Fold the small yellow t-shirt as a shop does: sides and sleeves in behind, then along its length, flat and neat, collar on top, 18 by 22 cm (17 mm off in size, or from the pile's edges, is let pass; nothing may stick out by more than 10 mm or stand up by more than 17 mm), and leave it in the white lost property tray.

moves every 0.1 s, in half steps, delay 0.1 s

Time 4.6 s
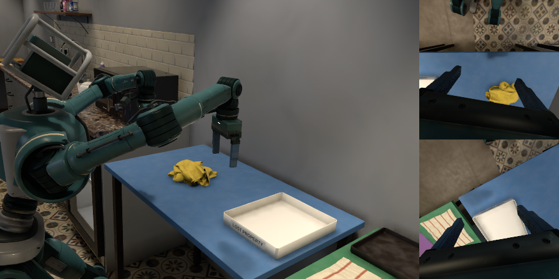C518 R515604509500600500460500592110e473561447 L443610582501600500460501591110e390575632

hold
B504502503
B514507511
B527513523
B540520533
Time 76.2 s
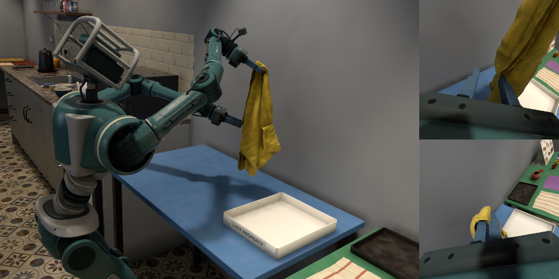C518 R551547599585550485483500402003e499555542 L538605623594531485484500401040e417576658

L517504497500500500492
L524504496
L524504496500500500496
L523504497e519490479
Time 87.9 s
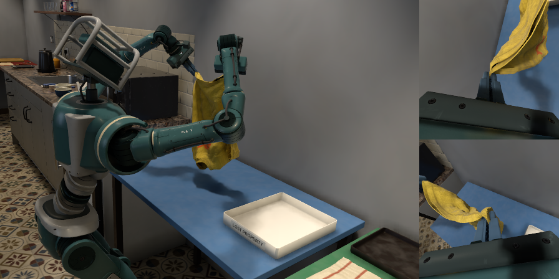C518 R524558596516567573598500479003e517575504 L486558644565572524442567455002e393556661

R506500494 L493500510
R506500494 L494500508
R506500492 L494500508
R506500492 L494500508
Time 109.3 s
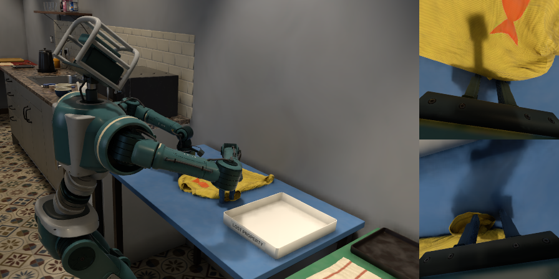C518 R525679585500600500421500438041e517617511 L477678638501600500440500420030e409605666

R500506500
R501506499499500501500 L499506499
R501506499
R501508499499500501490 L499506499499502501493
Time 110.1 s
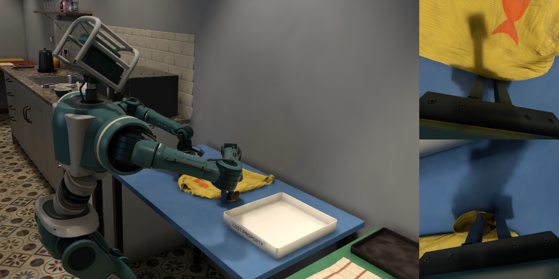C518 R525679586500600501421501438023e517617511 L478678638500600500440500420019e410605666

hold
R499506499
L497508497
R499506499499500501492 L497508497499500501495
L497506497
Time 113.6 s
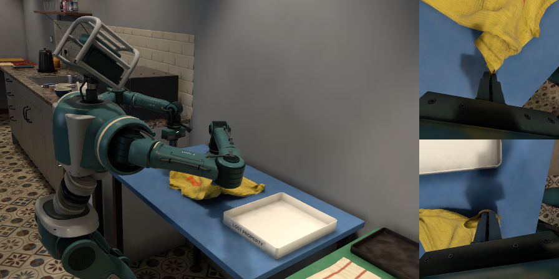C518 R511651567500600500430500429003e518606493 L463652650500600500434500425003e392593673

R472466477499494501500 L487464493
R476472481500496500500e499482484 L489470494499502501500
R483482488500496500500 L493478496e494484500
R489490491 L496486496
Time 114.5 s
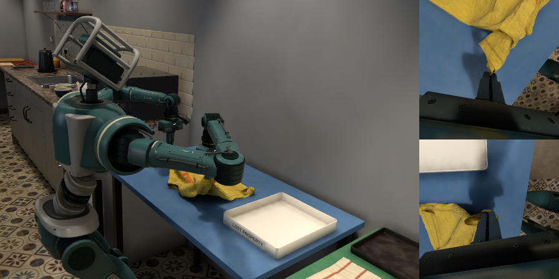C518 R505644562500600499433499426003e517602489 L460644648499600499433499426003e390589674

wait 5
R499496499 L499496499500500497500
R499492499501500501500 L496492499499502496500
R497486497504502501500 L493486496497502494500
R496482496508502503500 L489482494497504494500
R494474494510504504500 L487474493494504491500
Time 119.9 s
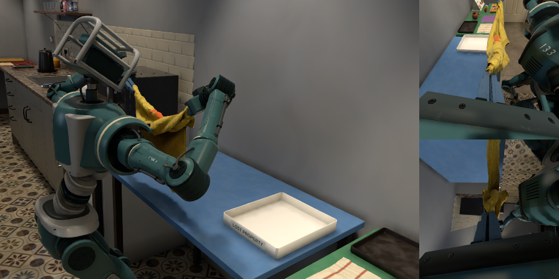C518 R487577545458552574424525440003e491594447 L424577625562551441423525441003e329593663

hold
hold
hold
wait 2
L500500500483484517500
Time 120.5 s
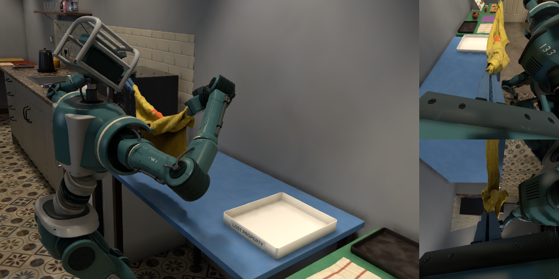C518 R487577545458552574424525440003e491594447 L424577625562551441423525441003e329593663

L500500500463468536500
L500500500446456550500
L500500500436448560500
L500500500431442564500
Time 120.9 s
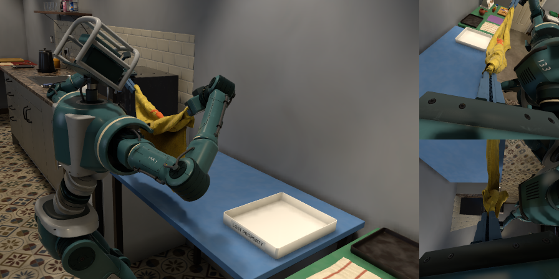C518 R487577545458552574424525440003e491594447 L424577625562551441434494425003e329593663

L500500500431442567500
L500500500431442567500
L500500500431442567500
L500500500428442567500
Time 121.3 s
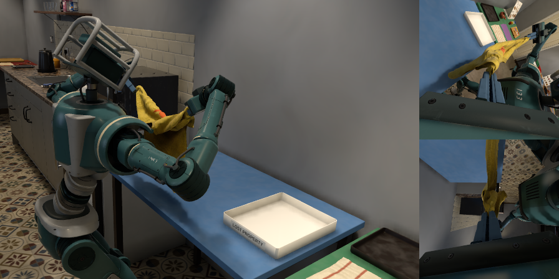C518 R487577545458552574424525440003e491594447 L424577625562551441483435426003e329593663

L500500500430442566500
L499500501430442566500
L500500500430442568500
L500500500430442568500
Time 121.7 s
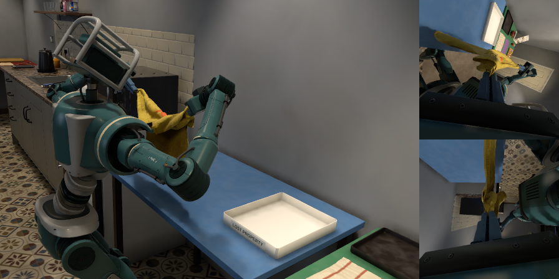C518 R487577545458552574424525440003e491594447 L424577625563551441543414471002e329593663

L500500500431442567500
L500500500438448560500
L500498500446454553500
L500498500457464542500
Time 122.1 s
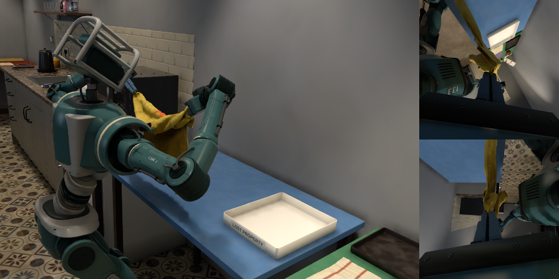C518 R487577545458552574424525440003e491594447 L424577625562551441577444532002e329593663

L500500500466472531500
L500500500480484517500
L500500500493494507500
hold
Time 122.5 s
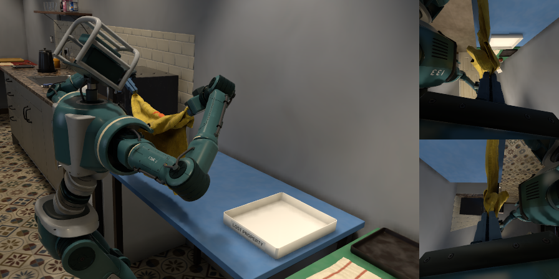C518 R487577545458552574424525440003e491594447 L424577625562551441577474559002e329593663

hold
hold
hold
hold
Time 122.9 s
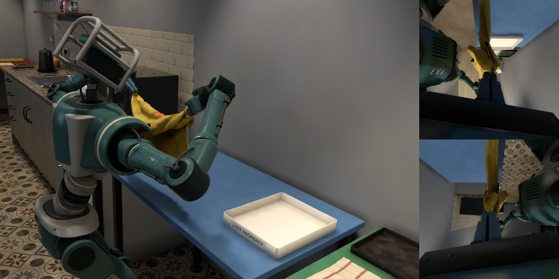C518 R487577545458552574424525440003e491594447 L424577625562551441577475559002e330593664

hold
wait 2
R499504499 L497506500
R496510496 L493512498
R493520490499502499500 L487520496
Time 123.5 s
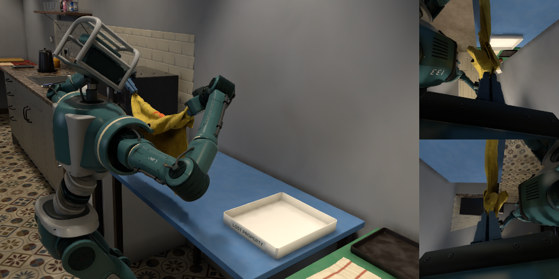C518 R487577545458552574424525440003e490594447 L424578625562551441577474559002e329593663

R492526486 L485524496501498501500
R490530484 L483528494
R490532484499500499500 L482532493503500503500
R489534483 L479534493
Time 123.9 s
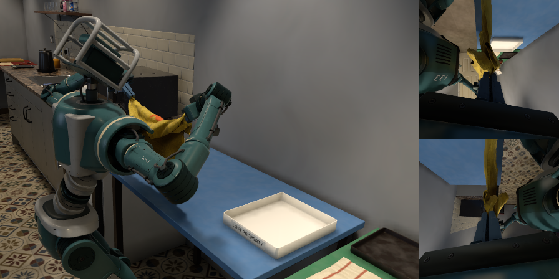C518 R485583542459553575424525440003e484593443 L421583624562552442576474559002e324595660

R489534483499500499500 L479536493
R489532483499500499500 L480532494501498501500
R490530484 L483528494
R494522489499500499500 L487522496501500501500
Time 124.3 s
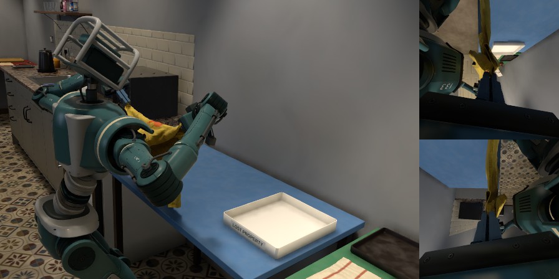C518 R483590539460554574424525440003e475593438 L417590623562553443576475559002e317596654

R496514493 L492516497
R501508499499502499500 L500510503501500501500
R506506503499502499500 L506506506
R513506510 L511506511501498501500
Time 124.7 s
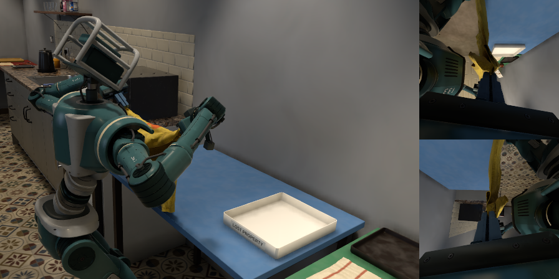C518 R482593538461555574424525441003e471593436 L416593623562554443577475559002e314596651

R517508514497500497500 L515508513503498503500
R521510516 L521510516
R525512517497502497500 L524512519503500503500
R529516522496502496500 L528516523504498504500
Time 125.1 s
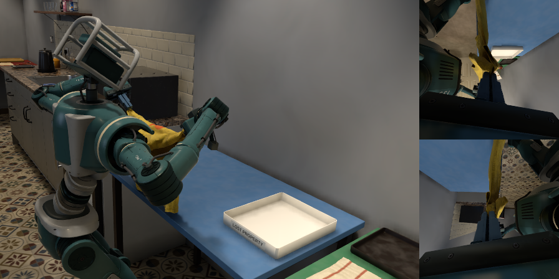C518 R486594540461556573424525440003e475592438 L420595625561556444577475559002e317596653

R534520526494502497500 L534520526507498504500
R536522529494502497500 L536524529507498504500
R541526530494504494500 L539528532507498504500
R542532532493504493500 L541534533508496506500
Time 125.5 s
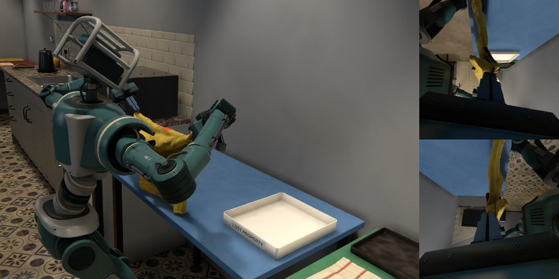C518 R493599546463560571424525440003e483593442 L427599631560560447577475559002e323595659

R546536533492504491500 L543536533508496506500
R548540535490502493500 L545540535510496507500
R548542535490504493500 L546544536510496507500
R546544536492504494500 L546548539508496509500
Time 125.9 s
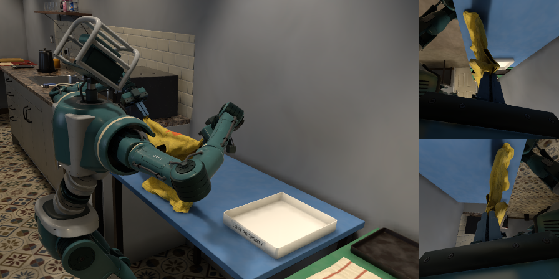C518 R502607553468566568424525440003e492595449 L436607638558566452577475559002e331595665

R548546537493504493500 L546548539507496507500
R550548537492502494500 L549550539507498507500
R552548539492502494500 L550550537508498506500e549504522
R552550539492504494500 L549550539507498507500e548502520
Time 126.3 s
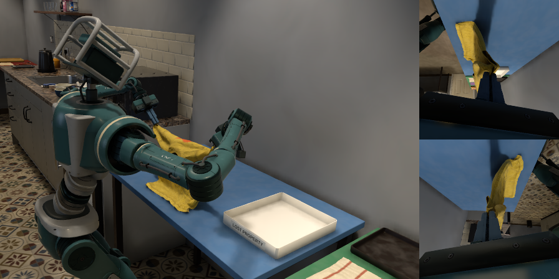C518 R512617561472571564424524440003e501598457 L446617646555571456577476559002e341597670

R550548537492504494500 L546548539507496507500
R549550536492504494500 L548550537507496507500
R550550537492502494500 L549552539507496507500
R550552537492502494500e526512547 L548552537507498507500
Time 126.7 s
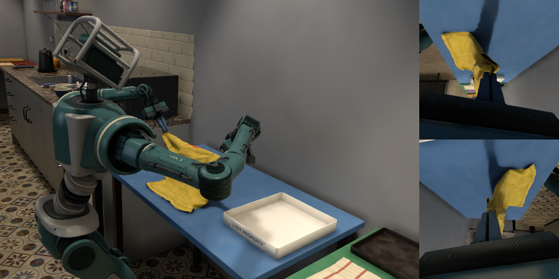C518 R523627569476576560424523440003e508602467 L456627654553576461577477559002e352598673

R548550537493502496500 L545552537507498507500
R545546535493504496500 L543550536508498506500
R543548533493504496500 L542550534507498507500
R542546532493502496500 L539546532507498507500
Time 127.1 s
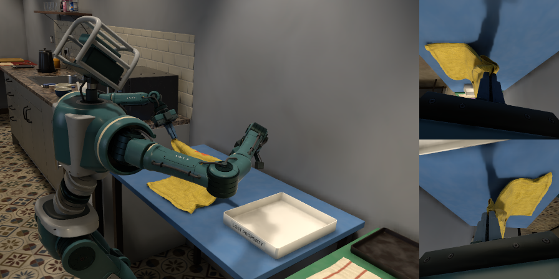C518 R532638576479580556423522440003e513606477 L466638661549580465578478559002e363601676

R541546530493502496500 L538546530506496506500
R538542527493502496500 L536544529506496506500
R535540525494502494500 L534542526506498506500
R531536523494502494500 L531536523506498503500
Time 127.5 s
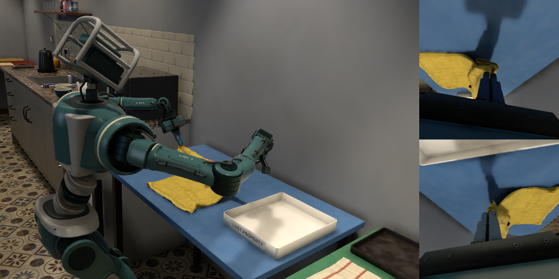C518 R540647582481583552423521439003e516609487 L474647668546583469578479560002e372604676

R529534522496502496500 L527534522506498503500
R524530519496502499500 L522528520504498504500
R521526516496502499500 L520526517
R518522513497502497500 L517522514503500503500
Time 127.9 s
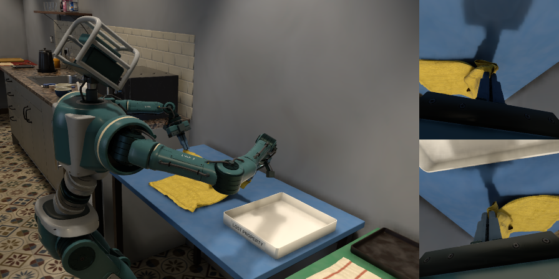C518 R546654587484586549423520439003e517611494 L480654672544585472577480560002e380606675

R515516510497502497500 L513518510503500503500
R511512506 L510512507
R507508504 L507508504
hold
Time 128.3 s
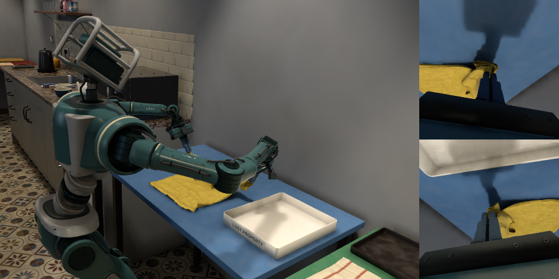C518 R549657589485587548423520440003e518612498 L482658674543586473578480560002e384608675

hold
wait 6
R501500501 L500500503
R504504504499500501500 L504502504
R507506507497500503500 L508504506499500504500
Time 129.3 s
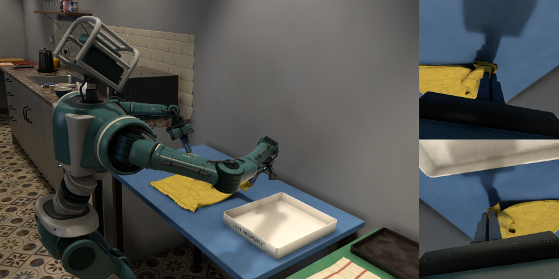C518 R549658589485587548423520440003e518613499 L482658674543586473578480560002e385608674

R514512511496500504500 L514510511497500506500
R520518514494500506500 L518514516496498507500
R522524517493500507500 L520520520494498508500
R524526519493500510500 L522522520494498508500
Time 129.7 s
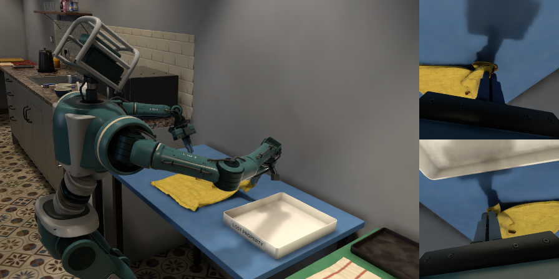C518 R552660591482587545422516439003e518613504 L485660676540587472578484560002e390608673

R524532519494500508500 L522528520494500508500
R524536519493500507500 L521534519496500507500
R522538514 L520536514497500506500
R518536513497502503500 L517536514499498504500
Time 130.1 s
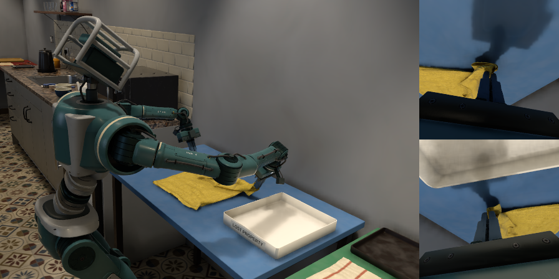C518 R556667595477588541422508438003e517614518 L490665680535588468579491561002e401611669

R514536509499502501500 L514534511
R511532509499500501500 L511532509500500503500
R508526506499500501500 L507524507
R506516503 L504516504499500501500
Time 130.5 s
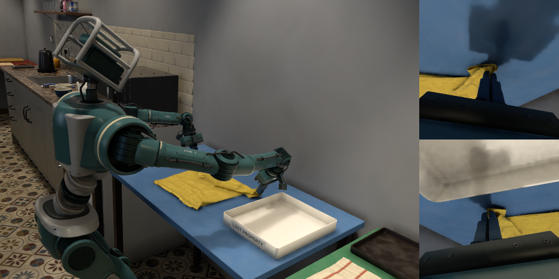C518 R559674597475588540421506438003e515615528 L493673683533588467579493562002e409613665

R503508500 L501508501
R501502501499500499500 L500504500
hold
R500500500
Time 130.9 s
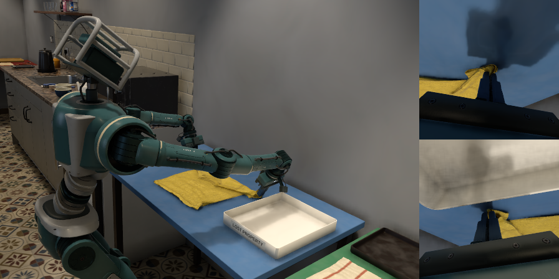C518 R560676597475588539421505438003e514616532 L493675683533588466579494562002e412614663

hold
hold
R500500500501500501517 L500500500500500500518
hold
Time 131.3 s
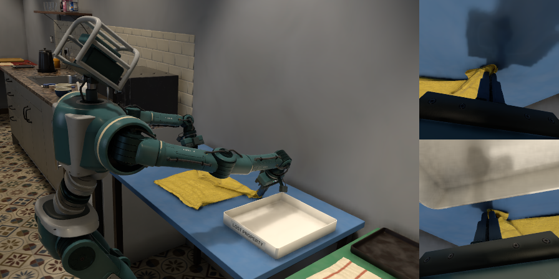C518 R560676597475589539421505438003e514616532 L493675683533588466579494562002e412614663

hold
hold
R500500500497500500510 L500500500500500500510
R503494497 L499494501
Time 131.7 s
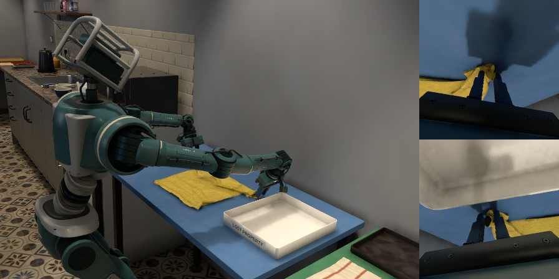C518 R560676597475588540421505439020e514616532 L493675683533588466579494562020e412614663

R504486496500500500503 L497488506
R506474494 L496474507
R503460494 L496460507500500500503
R503444494 L494444508
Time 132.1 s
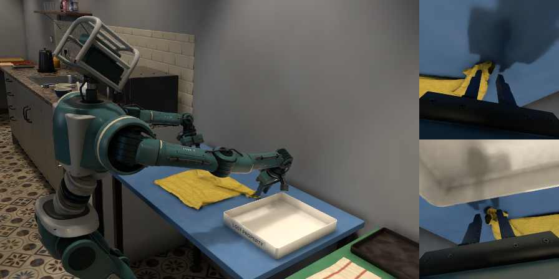C518 R561673597474588539421504439031e514614532 L493672684533588466579494562030e411613664

R500438492500500500504e516472473 L494438508
R500450492499500499500e513472476 L496450504501500501500
R496468493496500499500 L497468503504500504500
R492480494493500496500 L499480499506500506500
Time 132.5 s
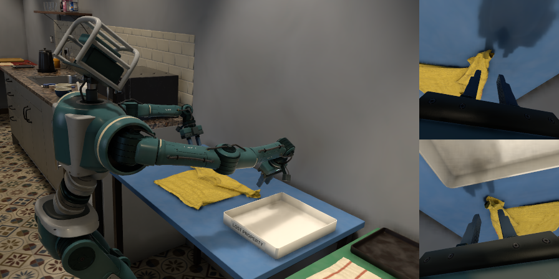C518 R561662595475589539421505439035e517609526 L492661686533588467579494562033e408608666

R487486493492500494500 L500486497507500507503
R483488494492500494500 L500488494507500507500
R477490494492500497500 L502488490507500507500
R473490493490500496500 L502490487507500507500
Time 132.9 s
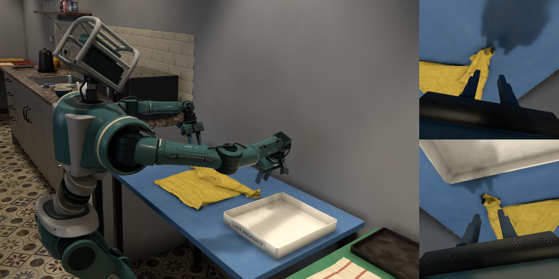C518 R559659594478592534421504438035e518608521 L491657685529591471579495561036e409605667

R469490491492500494500 L503490486507500507500
R462490492492500494500 L504492482507500507500
R459492492492500494500 L505492479507500507500
R455492494490500496500 L506492475507500507500
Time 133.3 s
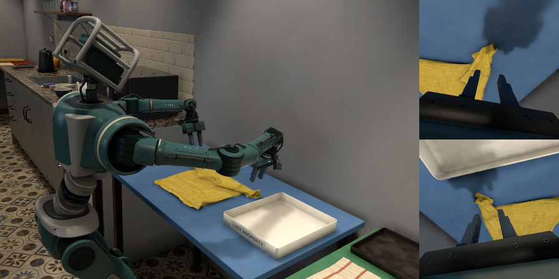C518 R552657592482594528421503438035e519607515 L492655682524594476579496561036e409603667

R451492492490500496503 L507492473507500507500
R445494492490500496500 L507494470508500509500e509484494
R441494491492500494500 L507494468507500507500e510480496
R435494493493500496500 L510494465507500507500e513482493
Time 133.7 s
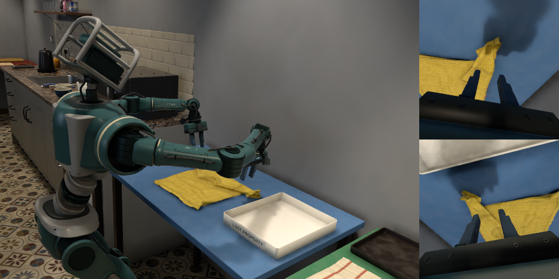C518 R542655591486597521421502438038e519606510 L493654677518596481579497561036e411600666

R432496493492500497500e500494486 L510496462507498507503e514492495
R427496493490500496500e500488489 L513494456507500507500
R422496492490500496500 L512496455507500507500
R417498492490500496500 L515496452510500507500
